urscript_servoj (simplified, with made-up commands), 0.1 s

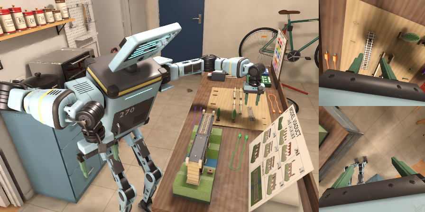R joints 8 122 26 116 119 -81 36, 411 -369 216, 0 0 -100, 0 -100 0, 110. L joints 118 78 -88 78 90 -94 -55, 465 602 104, 0 0 -100, -82 -57 0, 50. Torso joints 408. Base. Camera 1030 -618 788, -66 57 -48, 67 74 -5
right: servoj([0.1378, 2.1286, 0.4530, 2.0226, 2.0814, -1.4099, 0.6277])
right: rq_move(0)
left: servoj([2.0671, 1.3677, -1.5431, 1.3689, 1.5628, -1.6344, -0.9609])
left: rq_move(140)
set_torso([0.408])
set_base([0.000, 0.000, 0.0000])

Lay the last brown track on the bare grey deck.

right: servoj([0.1411, 2.1288, 0.4538, 2.0219, 2.0827, -1.4128, 0.6273])
left: servoj([2.0567, 1.3721, -1.6270, 1.2987, 1.5760, -1.5378, -1.0334])
set_torso([0.407])
set_base([0.000, 0.000, -0.0001])
